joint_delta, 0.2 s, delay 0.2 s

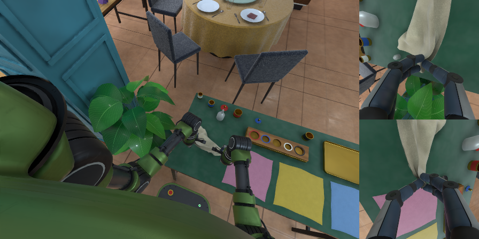R joints -16 -7 97 10 -105 16, 422 -105 112, 38 10 -92, 92 -3 38, 0, tips 0 1 144, 12 10 146, -12 13 143. L joints -19 -2 92 10 -105 14, 445 75 113, 38 -13 -92, -92 5 -39, 0, tips 0 14 143, 12 2 145, -12 -3 141. Torso joints 817. Base. Head 22 62. Camera 92 24 1004, 44 18 -88, 37 -93 0

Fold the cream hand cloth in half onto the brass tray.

R492454611474519494500t500521486i500480490m500491497 L480446622482519525500t500482492i500517490m500505498 B500500500
